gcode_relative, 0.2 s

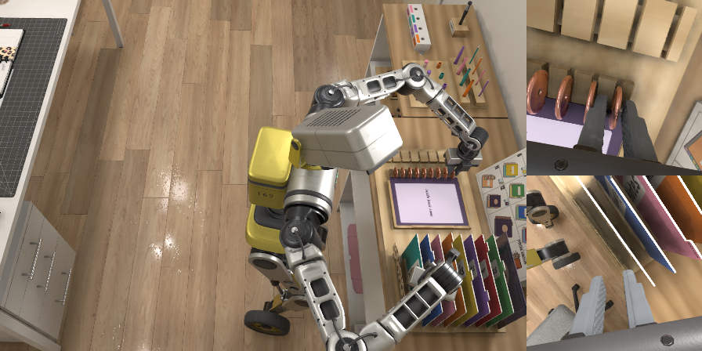R 395 -225 1047, 4 21 -98, 98 -19 0, 20. L 534 307 843, -1 0 -100, 98 21 -1, 17. Base. Camera 46 -707 2310, -10 50 -86, 98 22 1

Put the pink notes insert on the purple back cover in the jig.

T2 G91 G1 X-0.8 Y4.2 Z20.7
